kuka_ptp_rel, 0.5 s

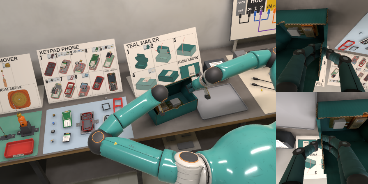R joints 118 55 -73 121 64 -89 1, 536 -61 129, 59 2 -81, -3 100 0, 0, tips 0 -7 144, 12 6 146, -12 7 146. L joints 96 73 -51 128 -115 84 164, 535 157 129, 58 -12 -81, 9 99 -8, 0, tips 0 7 144, 12 -7 146, -12 -7 145. Torso joints 382. Base. Camera -320 522 1096, 68 -23 -69, -38 -92 -6

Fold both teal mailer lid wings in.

R: PTP_REL {A1 0.22, A2 0.01, A3 0.55, A4 -0.97, A5 1.67, A6 -0.08, A7 -0.96}
R: GRIP(0.5)
R: SET_thumb({thumb_x 0.0, thumb_y -4.0, thumb_z 3.9})
R: SET_index({index_x 0.0, index_y 2.6, index_z 1.3})
R: SET_middle({middle_x 0.0, middle_y 3.9, middle_z 2.8})
L: PTP_REL {A1 0.64, A2 -0.48, A3 0.21, A4 -0.87, A5 1.24, A6 0.91, A7 -0.10}
L: SET_thumb({thumb_x 0.0, thumb_y 4.9, thumb_z 3.9})
L: SET_index({index_x 0.0, index_y -3.0, index_z 1.2})
L: SET_middle({middle_x 0.0, middle_y -2.6, middle_z 1.8})
